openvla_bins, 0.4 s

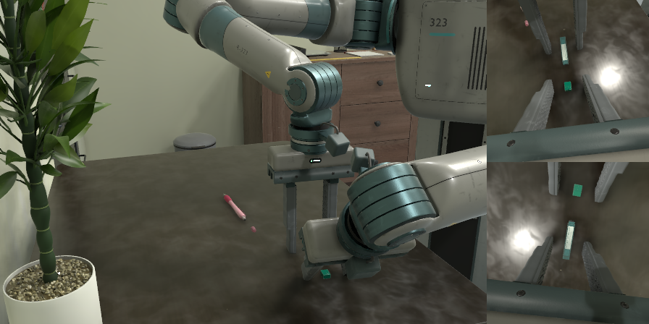R 110 133 823, 3 94 33, -98 8 -15, 50. L 125 158 737, -10 45 89, 99 -8 15, 50. Camera 408, -3 -95 -32

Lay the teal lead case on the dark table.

127 106 122 128 128 128 99 127 107 120 128 128 128 99
